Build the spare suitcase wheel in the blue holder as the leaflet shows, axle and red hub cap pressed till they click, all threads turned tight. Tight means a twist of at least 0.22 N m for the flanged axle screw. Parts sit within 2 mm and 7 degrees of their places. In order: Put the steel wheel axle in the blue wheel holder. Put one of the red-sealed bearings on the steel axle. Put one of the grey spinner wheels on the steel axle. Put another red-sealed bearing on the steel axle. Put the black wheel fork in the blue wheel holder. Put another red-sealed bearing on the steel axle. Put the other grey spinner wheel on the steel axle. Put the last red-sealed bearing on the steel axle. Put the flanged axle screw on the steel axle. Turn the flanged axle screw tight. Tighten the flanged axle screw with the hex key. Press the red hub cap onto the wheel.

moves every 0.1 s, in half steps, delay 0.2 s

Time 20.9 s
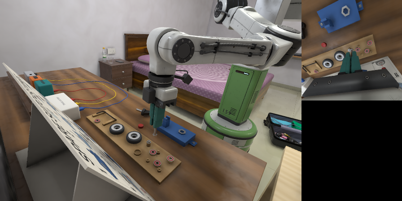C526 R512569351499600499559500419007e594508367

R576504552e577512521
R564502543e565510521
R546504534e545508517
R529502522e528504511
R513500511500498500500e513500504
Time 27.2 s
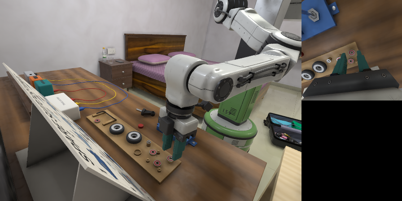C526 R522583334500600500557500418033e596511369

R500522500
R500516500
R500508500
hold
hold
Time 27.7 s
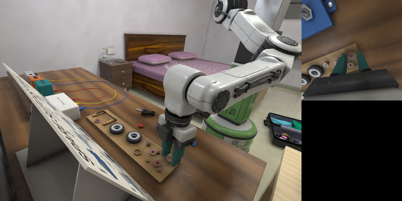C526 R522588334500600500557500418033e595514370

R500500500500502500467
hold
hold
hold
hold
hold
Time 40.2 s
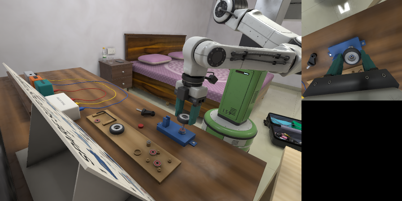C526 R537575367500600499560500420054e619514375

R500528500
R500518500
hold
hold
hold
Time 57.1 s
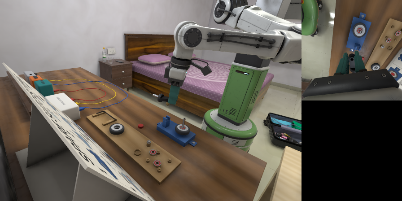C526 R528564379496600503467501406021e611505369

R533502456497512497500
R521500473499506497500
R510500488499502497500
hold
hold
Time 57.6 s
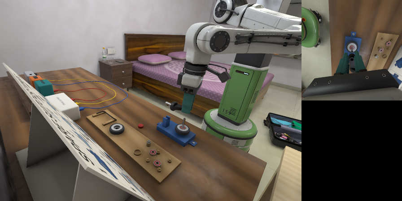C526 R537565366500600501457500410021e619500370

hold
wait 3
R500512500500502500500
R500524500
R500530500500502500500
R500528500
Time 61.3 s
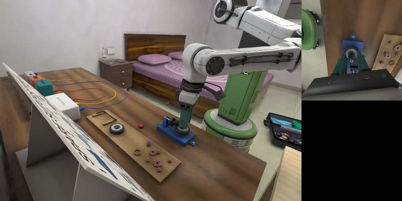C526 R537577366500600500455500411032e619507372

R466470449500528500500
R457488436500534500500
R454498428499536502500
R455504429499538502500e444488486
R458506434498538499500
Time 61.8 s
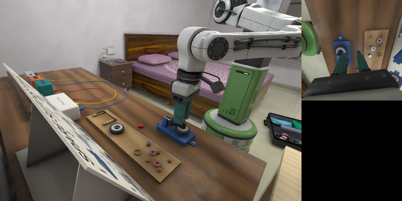C526 R529568354500600500437500422032e612500368

R462508442498538499500
R465514447499536502500
R470520450499534502500
R470526455497532501500
R473542460498530499500
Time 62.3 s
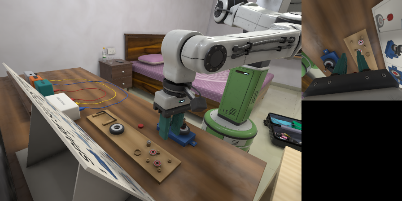C526 R519570337500600501415500448032e597499365

R477556465498528499500
R486552477497520501500
R495536490499512502500
R499518497500506500500
hold
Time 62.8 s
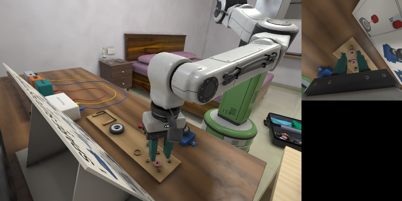C526 R513582329500600500405500469032e585504366

hold
hold
hold
R500506500499502502500
R500514500e500500500
R500522500500502500500
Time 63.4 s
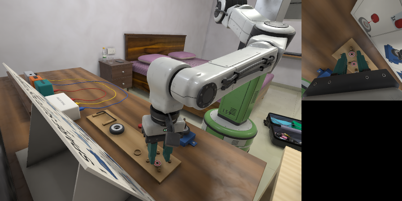C526 R513584329500600500404500472032e584506367

R500524500498504499500
R501522503
R502516501
hold
R500502500
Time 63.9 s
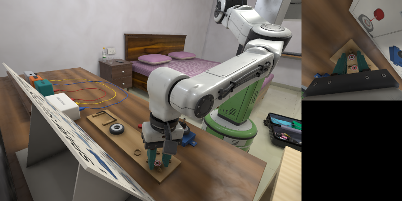C526 R513589329499600500404499474032e583507367

hold
R500500500500500500468
hold
hold
hold
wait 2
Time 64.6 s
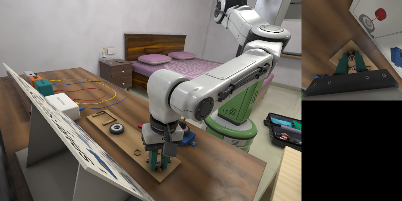C526 R513590329499600500404499474021e582508368

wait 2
R500486500
R500472500
R501448503500494500500
R504428506500486500500
R512416516502482501500
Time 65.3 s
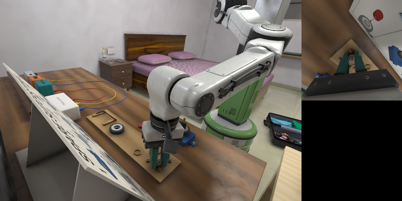C526 R513587329499600499404499474021e583506367

R520418529502478501500e544458489
R528436543501472498500e551464493
R536456551501468498500e555480499
R543478562502464501500e564492504
R548490572502462501500
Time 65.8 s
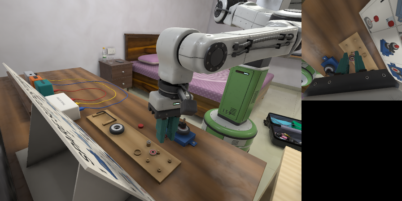C526 R518567336500600499411499454021e597496365

R552498580502464501500
R555502583502464501500
R554504580502466501500e562510518
R546504572500470500500
R534504551501478498500
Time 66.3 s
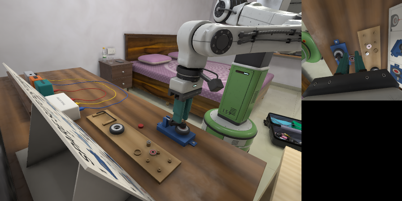C526 R530564353499600499429498429021e612497367

R521502532503486499500
R510500516
R504500506500498500500
hold
hold
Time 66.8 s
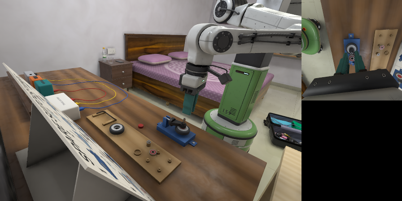C526 R538565365499600499443499418021e621499370

R498512499
R497526501
R499532502
R499528502
R500522500
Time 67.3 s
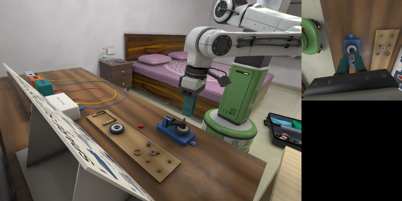C526 R538568365499600499443499418021e621501371

R500514500
R500506500
hold
hold
R500506500
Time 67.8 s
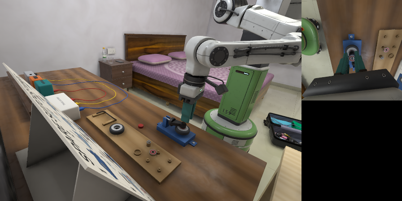C526 R538573366499600499443498418021e620504371

R500514500
R500516500
R500514500
R500508500
hold
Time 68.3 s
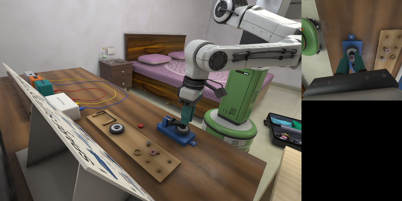C526 R538576366499600499443499418021e620505372

hold
R500502500500500500510
hold
hold
hold
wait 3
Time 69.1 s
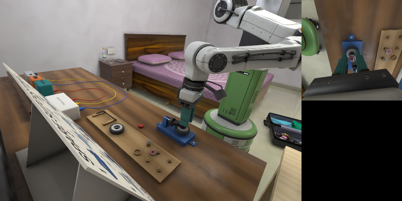C526 R538577365499600499443499418031e620506372

hold
R500484500500500500540
R494470500e494480492
R470458501e472474483
R442456503e440478477
R415472502e416488475
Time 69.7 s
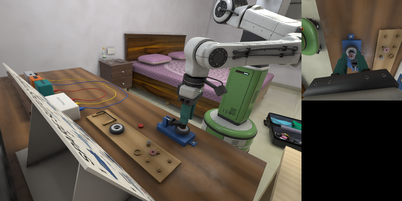C526 R537573365499600499443499418031e620504371

R396490503
R389498505
R390500503
R388502502500500500500
R388506502e391498507
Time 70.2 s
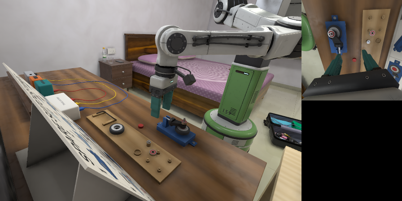C526 R509568366500600499443499418071e591502365

R390514503e388498515
R396526503e396508523
R413544502e411520528
R433556500499500502500e430526530
R463552499e457524522
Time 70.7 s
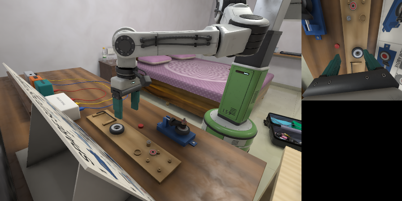C526 R483572367500600500443500418071e567502369

R485538500499500502500e484518512
R499520497
hold
R500500500
hold
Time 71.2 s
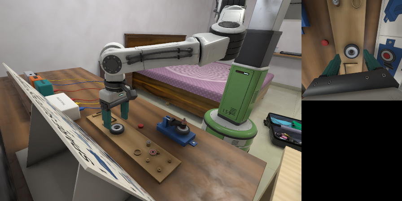C526 R476582367500600500443500418071e557507374

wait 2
R502508501
R503518499
R501526498
R500526500
R500524500
R500518500
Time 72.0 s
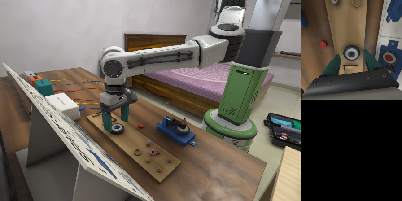C526 R476586367500600500443500418071e556509374

R502510501
hold
hold
R500500500500500500460
R500500500500500500460
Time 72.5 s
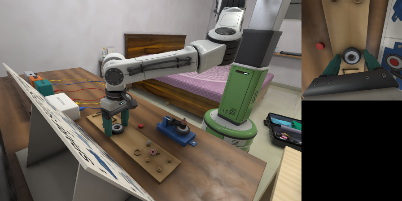C526 R476590367500600500443500418071e556511375

R500500500500500500460
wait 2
R500498500500500500460
R500498500500500500490
R500498500500500500490
R500498500500500500490
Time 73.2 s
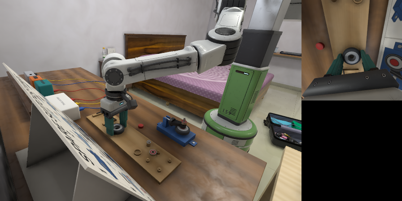C526 R476590367500600500443500418054e556511375

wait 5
R499486502
R502468501
R508442501500498500500
R517422499500496500500e526458477
R544420499500494500500e550458470
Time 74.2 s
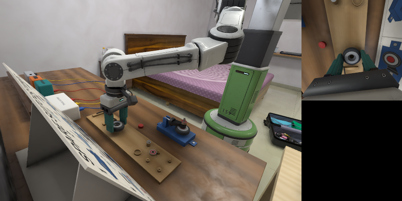C526 R476585367500600500443500418054e557510375

R573434500501494498500e577470468
R596458501502492501500e595486472
R607480501502492501500
R611496500501492498500
R613502500501494498500
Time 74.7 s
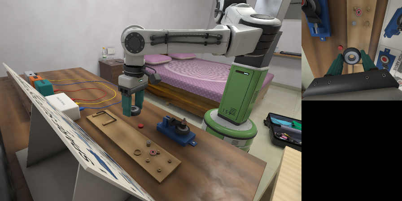C526 R493569367499600499448499414054e573502367

R613504500501494498500e610504504
R611504500502494501500e610500510
R605504500502494501500e604500516
R596504501501494498500e593500519
R571502502501494498500e566500517
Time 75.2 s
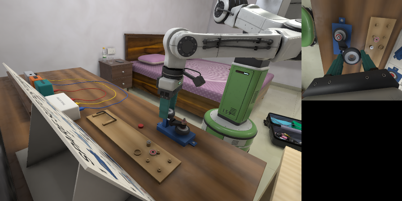C526 R523569367498600499454499411054e603503367

R542502501e541496511
R519500500e519498506
R506500500
hold
hold
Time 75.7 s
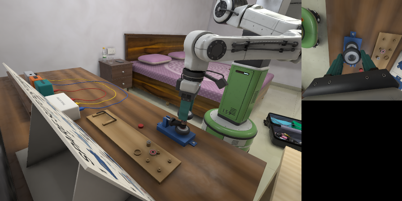C526 R536569367499600500456499410054e619502371

hold
R500506500
R500514500
R500516500
R500516500
R500516500
R500516500
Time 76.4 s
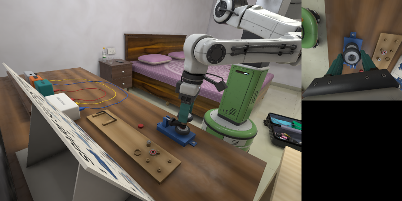C526 R536572367499600500456499410054e619504371

R500514500
R499510502
R499506502
R500502500
hold
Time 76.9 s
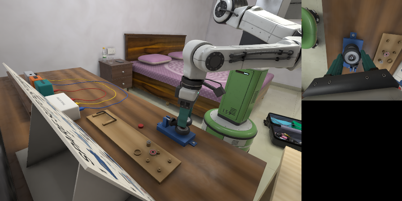C526 R536576367499600500456499410054e619506372

hold
R500500500500500500511
hold
hold
hold
hold
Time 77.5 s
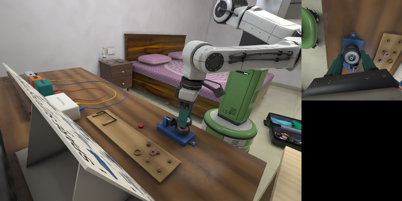C526 R536576367499600500456499410055e619506372

hold
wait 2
R500486500500500500468
R497472497
R481460481500494500500
R460458462500488500500
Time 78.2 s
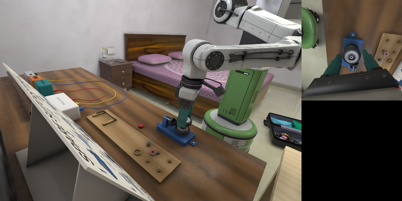C526 R536574366499600500456499410065e619505371

R441474441500482500500e438482478
R430496431500478500500e423490479
R424516428500474500500e414502485
R428532429498472499500
R442550444498476499500
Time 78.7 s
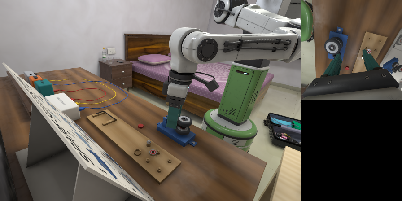C526 R523569353500600501470501405065e606502367

R460562460497482501500
R480556477497488501500
R492540491
R498520499499498502500
hold
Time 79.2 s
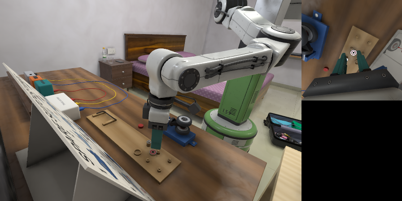C526 R511582342500600500487500401033e588509368

hold
R500498500498500499500
hold
hold
R501506498500490500496
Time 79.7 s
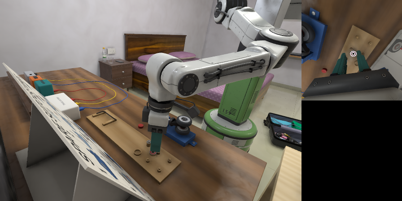C526 R511583342500600500488500401033e588509368

R497514497500480500500
R495520496500472500500
R495520496500470500500e491508503
R498522499500482500500e493504502
R500520500500494500500e495506503
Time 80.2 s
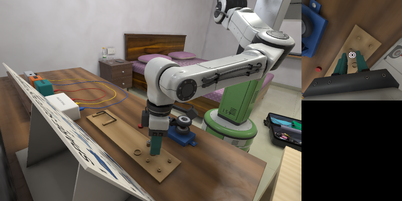C526 R510587341500600500504500400029e587511368

R500512500e497508503
hold
hold
R500498500500500500471
hold
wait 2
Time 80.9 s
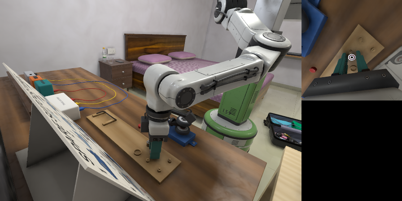C526 R510590341500600500509500400029e586512369

hold
hold
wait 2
R500488500
R499472502
R501446503500506500500
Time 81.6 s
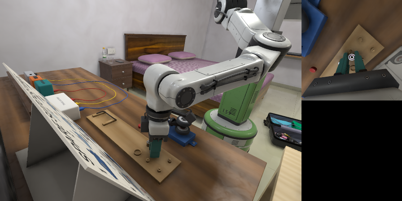C526 R510590341500600500509500400021e586512369

R506426506500512500500
R517416514500516500500e530458486
R529418526502520501500e544454487
R542436539503528499500e554470494
R551458550503534499500e561484501
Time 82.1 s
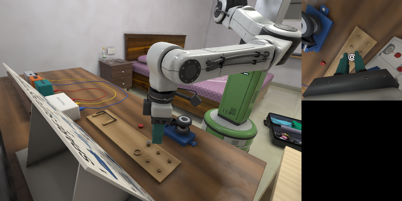C526 R512575342500600499502499400021e591505367

R563478560502536501500e573492507
R571492567500536500500e580498513
R571500567500532500500e576504518
R564504562503528499500e568500518
R547504544503520499500
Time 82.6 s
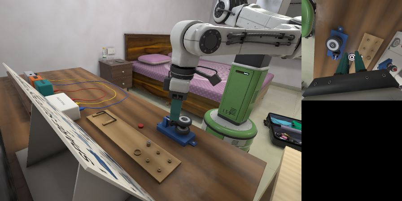C526 R526564356499600500472499404021e609500367

R529502528503514499500
R512502514
hold
hold
R500500500
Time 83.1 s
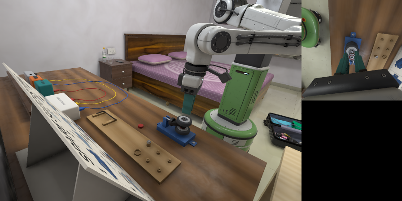C526 R537565366500600501457501410021e620501370

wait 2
R500508500
R500516500
R500524500497500501500
R500528500
R499524502
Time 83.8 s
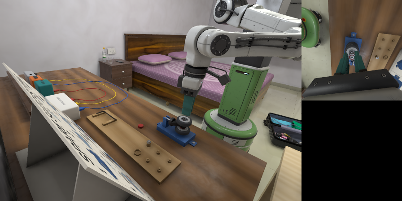C526 R537567366500600501457501410021e620502371

R500516500
R500510500
R500508500
hold
hold
